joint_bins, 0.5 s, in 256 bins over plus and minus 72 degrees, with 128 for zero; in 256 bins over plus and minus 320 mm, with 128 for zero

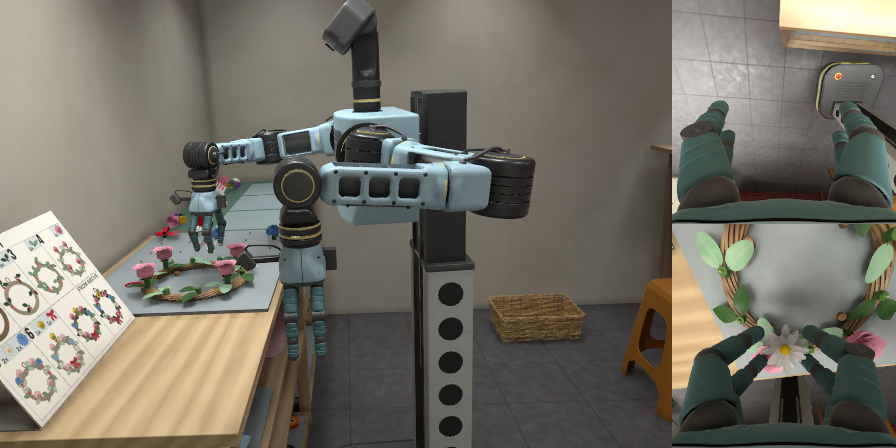R joints 79 38 -80 106 -98 93 -10, 452 -108 129, 2 3 -100, -24 -97 -3, 38, tips 18 -28 131, 19 27 131, -19 27 131, -19 -27 131. L joints 96 134 -90 131 -91 96 -93, 203 501 159, 0 0 -100, 0 -100 0, 112, tips 19 66 131, 19 -66 131, -19 -66 131, -19 66 131. Torso joints 680. Base. Camera 181 1267 513, -4 -97 -25, -100 5 -5

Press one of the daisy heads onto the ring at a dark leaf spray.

128 116 127 118 126 128 130 80 128 128 128 128 128 128 128 128 128 128 128 128 128 128 128 128 128 128 128 255 128 128 128 128 128 128 128 128 128 128 128 128 128 128 128 128
